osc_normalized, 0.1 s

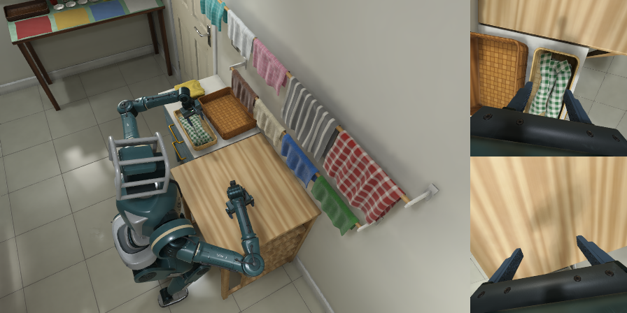R 400 -150 107, 20 0 -98, 98 0 20, 106. L 431 422 165, 23 -8 -97, -97 0 -23, 62. Base. Camera -5 -724 1510, 31 50 -81, 88 -48 3

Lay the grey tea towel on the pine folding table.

[0.052, -0.016, 0.051, -0.002, -0.106, 0.000, -0.85, 0.024, -0.119, 0.055, 0.022, -0.095, 0.008, -0.20, 0.000, 0.000, 0.000]
